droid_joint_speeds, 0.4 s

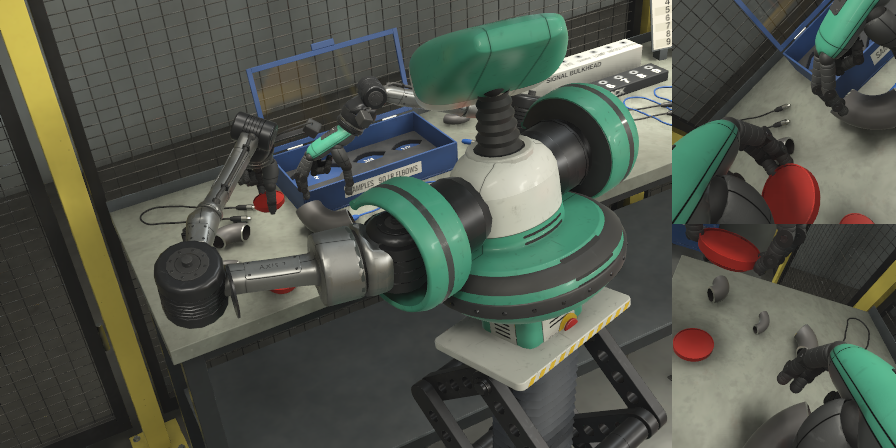R joints 74 34 -59 102 76 -69 13, 499 14 130, -12 15 -98, 63 77 4, 72, tips 15 3 125, 24 90 126, 6 90 126, -10 40 66, -21 39 60. L joints 103 68 -79 124 80 -70 34, 470 168 198, 1 0 -100, -91 42 0, 52, tips 14 -13 124, 23 -79 125, 6 -81 125, -10 -43 56, -22 -42 51. Torso joints 236. Base. Camera -673 829 977, 68 -48 -55, -63 -77 -11

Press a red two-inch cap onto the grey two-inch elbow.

[0.15, -0.20, -0.08, -0.25, 0.24, -0.24, -1.04, 0.25, 0.000, 0.000, 0.000, 0.000, 0.000, 0.000, 0.000, 0.000, 0.000, 0.000, 0.000, 0.000, 0.000, 0.000, 0.000, 0.00, 0.00, 0.00, 0.00, 0.00, 0.00, 0.00, 0.61, 0.000, 0.000, 0.000, 0.000, 0.000, 0.000, 0.000, 0.000, 0.000, 0.000, 0.000, 0.000, 0.000, 0.000, 0.000, 0.000, 0.000, 0.000, 0.000]
